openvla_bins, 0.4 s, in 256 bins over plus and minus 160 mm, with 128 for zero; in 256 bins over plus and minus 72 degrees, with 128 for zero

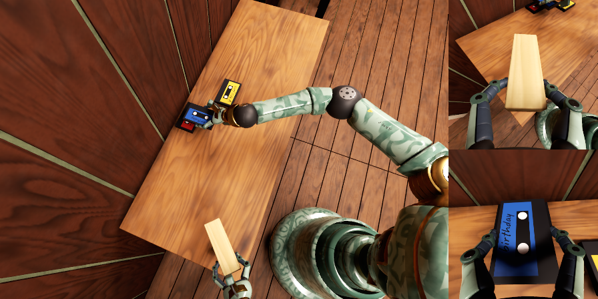R -71 -107 776, -76 -8 65, 37 -87 32, 58, tips 0 -35 97, 0 34 97. L 5 247 539, -29 -43 86, 92 -37 12, 33, tips 0 25 96, 0 -19 96. Camera 730, -2 -35 -93

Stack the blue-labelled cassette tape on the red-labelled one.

105 125 145 128 128 127 132 128 128 128 128 128 128 128 128 128 128 128 128 58 128 128 128 128 128 128
